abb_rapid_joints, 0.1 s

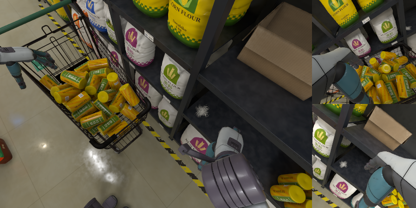R joints 82 55 -60 129 -129 91 -116, 617 -181 1132, 0 0 -100, 100 0 0, 119, tips 21 -14 152, 30 130 154, 6 130 155. L joints -6 47 53 133 66 -96 6, 398 544 1116, 0 0 -100, -100 0 0, 119, tips 21 14 152, 30 -130 154, 6 -130 154. Torso joints 527. Base. Camera 402 -101 1675, 35 29 -89, 66 -75 2
T_ROB_R: MoveAbsJ [81.6,54.9,-59.6,128.6,-128.8,91.2,-116.1], vmax, fine, tool0;
T_ROB_R: g_MoveTo 119.0;
T_ROB_R: Set_thumb [21.3,-13.6,151.9];
T_ROB_R: Set_index [29.9,129.6,153.6];
T_ROB_R: Set_middle [5.7,130.3,154.5];
T_ROB_L: MoveAbsJ [-5.5,47.4,53.0,133.3,66.3,-95.7,6.3], vmax, fine, tool0;
T_ROB_L: g_MoveTo 119.0;
T_ROB_L: Set_thumb [21.4,13.5,151.9];
T_ROB_L: Set_index [29.9,-129.6,153.6];
T_ROB_L: Set_middle [5.8,-130.1,154.5];
Set_torso [527.5];
Set_base [0.0,0.0,0.0];

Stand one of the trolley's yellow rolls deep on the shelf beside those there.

T_ROB_R: MoveAbsJ [81.6,55.0,-59.6,128.7,-128.9,91.3,-116.1], vmax, fine, tool0;
T_ROB_R: Set_index [30.0,129.5,153.6];
T_ROB_R: Set_middle [5.7,130.2,154.5];
T_ROB_L: MoveAbsJ [-5.5,47.3,53.1,133.4,66.4,-95.8,6.4], vmax, fine, tool0;
Set_base [3.8,10.5,5.9];
